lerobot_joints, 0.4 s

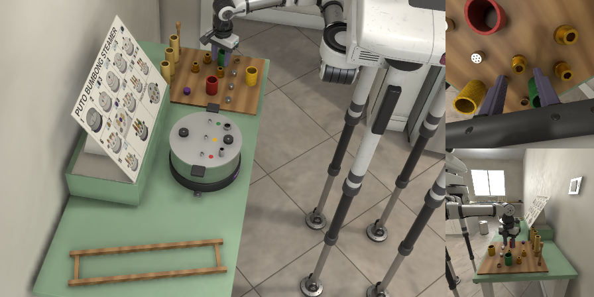R joints 89 90 -94 115 -92 86 -38, 621 -228 90, 1 1 -100, 90 -43 0, 41. Torso joints 620. Base. Camera 437 1314 1481, 6 -63 -77, -99 -16 5
{"j1.pos": 88.7, "j2.pos": 89.9, "j3.pos": -94.0, "j4.pos": 115.4, "j5.pos": -91.6, "j6.pos": 85.9, "j7.pos": -37.9, "grip.pos": 37, "t1.pos": 619.9, "forward.pos": 0.0, "left.pos": 0.0, "turn_left.pos": 0.0}

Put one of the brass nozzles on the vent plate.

{"j1.pos": 88.5, "j2.pos": 89.4, "j3.pos": -95.3, "j4.pos": 115.2, "j5.pos": -92.8, "j6.pos": 85.2, "j7.pos": -38.8, "grip.pos": 37, "t1.pos": 620.1, "forward.pos": 0.0, "left.pos": 0.2, "turn_left.pos": 0.0}
